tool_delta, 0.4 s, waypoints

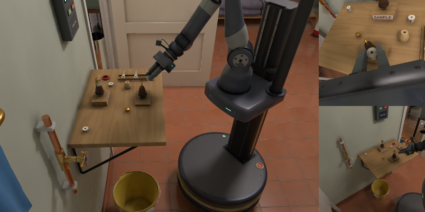R -51 673 1009, -71 59 -37, -46 0 89, 23. Base. Camera 783, 0 65 76, 100 1 0

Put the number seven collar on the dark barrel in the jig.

R518487500502500498478 B500500500
